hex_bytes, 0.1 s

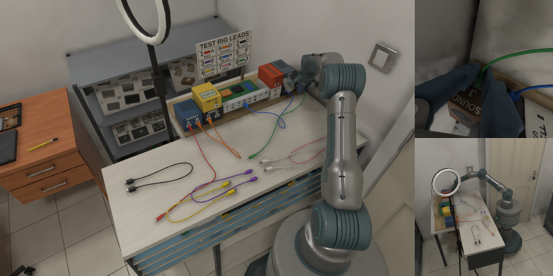R 431 837 1092, 9 90 43, -86 30 -42, 10. Base. Camera 873, -4 73 68, 100 6 0

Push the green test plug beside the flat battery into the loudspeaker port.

80080C7FA81081A801C58800800800
